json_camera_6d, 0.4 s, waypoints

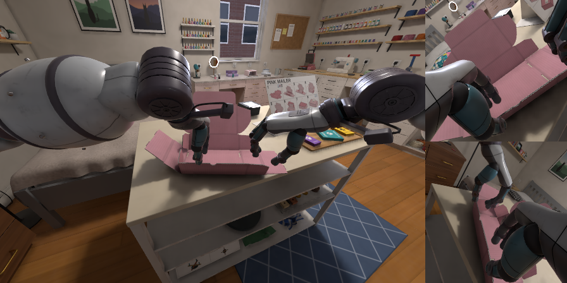R 157 40 415, -16 74 65, -83 -46 31, 35, tips 21 30 154, 30 85 154, 6 85 155. L -38 38 440, 0 84 54, -12 54 -84, 31, tips 21 -32 153, 30 -83 155, 6 -84 154. Base. Head 1 32. Camera 1183, 0 -85 -53
{"right": {"position": [0.157, 0.040, 0.415], "rotation": [-0.528, 0.491, -0.693, -0.833, -0.456, 0.312], "gripper": 0.035, "thumb": [0.021, 0.030, 0.154], "index": [0.030, 0.085, 0.154], "middle": [0.006, 0.085, 0.155]}, "left": {"position": [-0.038, 0.038, 0.440], "rotation": [0.993, 0.060, -0.102, -0.118, 0.536, -0.836], "gripper": 0.031, "thumb": [0.021, -0.032, 0.153], "index": [0.030, -0.083, 0.155], "middle": [0.006, -0.084, 0.154]}, "base": [0.000, 0.000, 0.000], "head": [0.020, 0.558]}

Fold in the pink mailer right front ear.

{"right": {"position": [0.199, 0.055, 0.410], "rotation": [-0.262, 0.597, -0.759, -0.937, -0.347, 0.050], "gripper": 0.035, "thumb": [0.021, 0.030, 0.153], "index": [0.030, 0.086, 0.154], "middle": [0.006, 0.085, 0.154]}, "left": {"position": [-0.021, 0.046, 0.450], "rotation": [1.000, 0.009, -0.020, -0.022, 0.537, -0.843], "gripper": 0.031, "thumb": [0.021, -0.032, 0.153], "index": [0.030, -0.084, 0.154], "middle": [0.006, -0.084, 0.154]}, "base": [0.000, 0.000, 0.000], "head": [0.021, 0.559]}
